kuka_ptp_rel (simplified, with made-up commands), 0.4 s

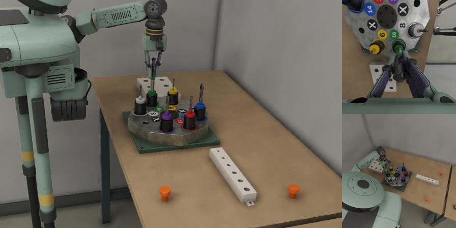R joints -78 112 60 111 57 108 57, 583 102 196, -1 0 -100, -98 19 2, 15. Torso joints 608. Base. Camera -100 -1281 787, 44 78 -44, 88 -46 5

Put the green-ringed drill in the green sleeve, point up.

PTP_REL {A1 -0.11, A2 -0.79, A3 0.78, A4 1.11, A5 0.82, A6 -0.78, A7 -0.26}
GRIP(0.1)
